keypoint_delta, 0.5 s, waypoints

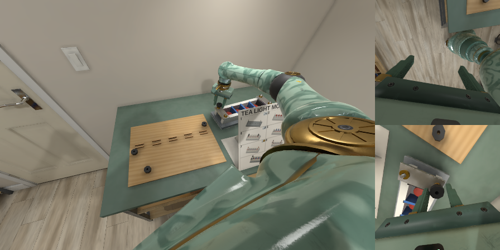R 195 496 605, 0 100 0, -84 0 54, 42. L -416 269 -9, 0 100 0, 99 0 -13, 110. Base. Head -37 49. Camera 1465, 0 75 66, 100 0 0

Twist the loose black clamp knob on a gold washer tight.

R500501500504499562498499440 L500500500 B500500500 E500500
